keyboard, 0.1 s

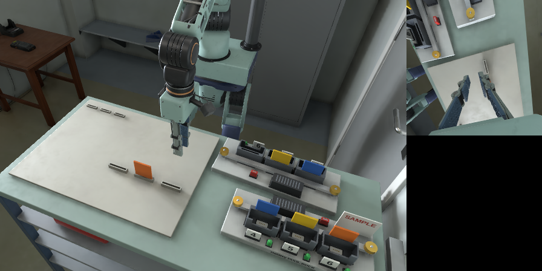R -34 583 562, 0 100 0, -37 0 -93, 27. Base. Camera 1616, 3 70 72, 100 -5 0

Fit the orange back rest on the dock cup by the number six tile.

> a23 f4 s2
